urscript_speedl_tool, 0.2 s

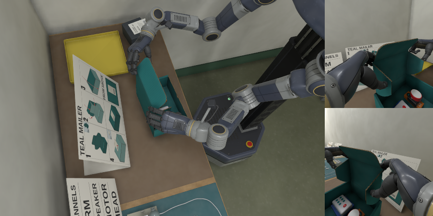R -32 842 569, 10 67 -74, -70 -48 -53, 71, tips 15 4 124, 24 90 126, 6 89 126, -10 40 66, -22 39 60. L 44 840 382, -44 67 59, 87 48 11, 70, tips 15 -4 125, 21 -90 126, 4 -89 126, -12 -90 122, -28 -92 108. Base. Camera 1058, 6 90 43, 100 -6 0

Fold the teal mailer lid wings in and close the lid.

speedl(in_tool([0.010, -0.011, 0.006, 0.02, -0.02, 0.05]), a=5) # right
rq_move(72) # right
set_thumb([0.000, 0.000, 0.000]) # right
set_index([0.000, 0.000, 0.000]) # right
set_middle([0.000, 0.000, 0.000]) # right
set_ring([0.000, 0.000, 0.000]) # right
set_little([0.000, 0.000, 0.000]) # right
speedl(in_tool([0.001, 0.009, -0.002, 0.00, 0.00, 0.00]), a=5) # left
rq_move(72) # left
set_thumb([-0.008, 0.002, -0.003]) # left
set_index([0.000, 0.000, 0.000]) # left
set_middle([0.000, 0.005, 0.000]) # left
set_ring([0.000, 0.032, -0.001]) # left
set_little([-0.002, 0.031, 0.007]) # left
set_base([0.000, 0.000, 0.00])
